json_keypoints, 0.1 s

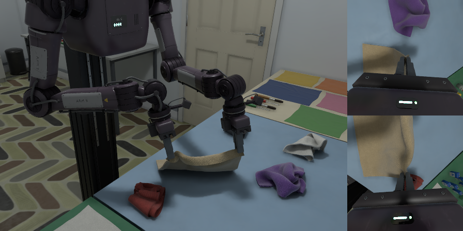R 402 -97 920, 29 3 -96, 76 -61 21, 4. L 558 72 920, 24 1 -97, 75 -64 18, 5. Base. Camera 853 -688 1425, -53 72 -45, 80 60 2
{"right": {"points": [367.9, -99.9, 1034.4, 393.3, -89.3, 917.0, 411.7, -103.8, 922.1]}, "left": {"points": [529.1, 69.9, 1036.6, 567.7, 63.4, 922.5, 548.8, 79.6, 918.0]}, "base": [0.0, 0.0, 0.000]}

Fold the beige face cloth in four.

{"right": {"points": [385.7, -99.0, 1056.4, 416.1, -92.4, 940.1, 432.4, -102.6, 945.5]}, "left": {"points": [523.8, 82.7, 1060.2, 569.0, 75.0, 948.6, 547.4, 89.6, 942.0]}, "base": [-0.1, 0.2, 0.000]}
